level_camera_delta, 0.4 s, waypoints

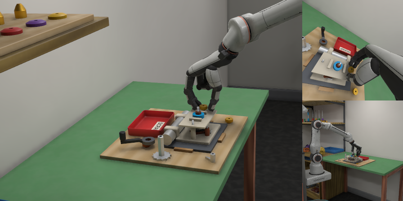R 142 555 1463, 0 100 -1, -82 0 57, 33, tips 22 39 176, 34 93 178, 9 94 178, -14 57 94, -30 56 84. Base. Camera 659, -2 34 94, 100 6 0

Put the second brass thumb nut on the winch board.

R500500500500500500487t499508500i500494500m500493500r500500499l500500500 B500500500
